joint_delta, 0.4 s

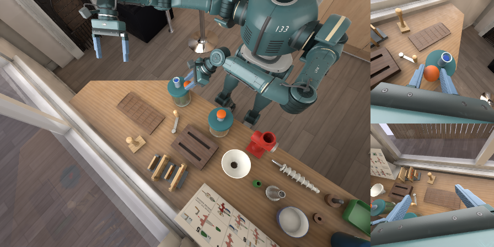R joints 107 53 -67 63 -87 84 -12, 613 -386 402, 64 29 -71, 41 -91 -1, 110. L joints 98 7 -86 99 -114 63 51, 458 -163 213, 45 -52 -73, -75 -66 0, 39. Torso joints 408. Base. Camera 754 185 885, -18 -32 -93, -63 77 -14

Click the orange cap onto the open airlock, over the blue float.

L495488532432605456298497 B500500500
